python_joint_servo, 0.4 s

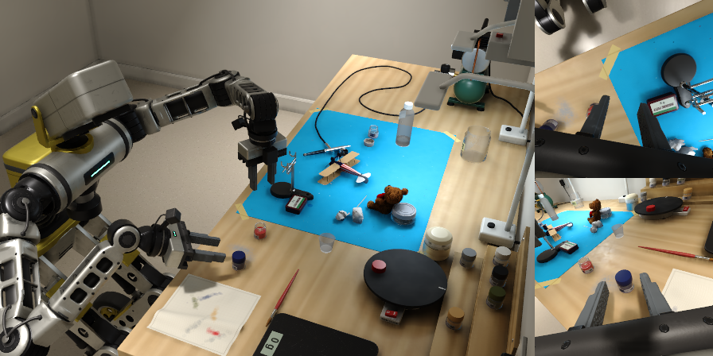R joints 48 47 -35 129 -128 62 25, 483 -95 68, 71 58 -40, 64 -77 1, 45. L joints 112 28 -90 77 -73 105 -164, 490 142 103, 0 0 -100, 57 82 0, 41. Torso joints 155. Camera 972 -964 935, -32 76 -56, 92 39 1
right.servo_j([0.836, 0.817, -0.614, 2.256, -2.231, 1.073, 0.431])
right.gripper.move(0.045)
left.servo_j([1.960, 0.492, -1.565, 1.340, -1.270, 1.830, -2.863])
left.gripper.move(0.041)
torso.move(0.155)

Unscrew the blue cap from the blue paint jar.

right.servo_j([0.768, 0.846, -0.598, 2.286, -2.256, 1.012, 0.430])
